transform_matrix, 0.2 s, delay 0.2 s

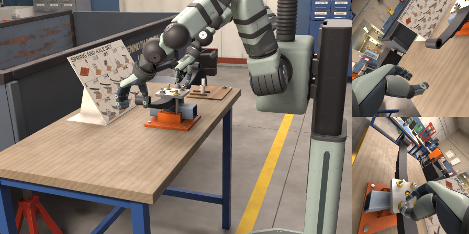R 438 -46 947, 2 3 -100, 71 71 3, 10, tips 12 24 104, 14 54 105, 6 38 53, -9 36 47. L 432 381 998, 0 -1 -100, -97 25 0, 40, tips 37 -22 103, 17 -75 105, 6 -75 107, -11 -74 102. Base. Camera -107 1451 1388, 34 -88 -34, -94 -35 -3
right matrix: -0.708 0.706 0.020 0.438 0.706 0.708 0.026 -0.046 0.004 0.032 -0.999 0.947; gripper: 0.010; thumb: 0.012 0.024 0.104; index: 0.014 0.054 0.105; middle: 0.006 0.038 0.053; ring: -0.009 0.036 0.047
left matrix: -0.251 -0.968 0.001 0.432 -0.968 0.251 -0.006 0.381 0.006 -0.003 -1.000 0.998; gripper: 0.040; thumb: 0.037 -0.022 0.103; index: 0.017 -0.075 0.105; middle: 0.006 -0.075 0.107; ring: -0.011 -0.074 0.102
base: 0.000 0.000 0.000

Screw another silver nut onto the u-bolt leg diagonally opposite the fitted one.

right matrix: -0.996 -0.086 -0.005 0.438 -0.086 0.996 0.039 -0.048 0.001 0.039 -0.999 0.949; gripper: 0.015; thumb: 0.012 0.020 0.104; index: 0.014 0.058 0.105; middle: 0.006 0.038 0.054; ring: -0.009 0.035 0.047
left matrix: -0.251 -0.968 0.001 0.433 -0.968 0.251 -0.004 0.380 0.003 -0.002 -1.000 0.998; index: 0.016 -0.074 0.105; middle: 0.006 -0.074 0.107; ring: -0.011 -0.075 0.103
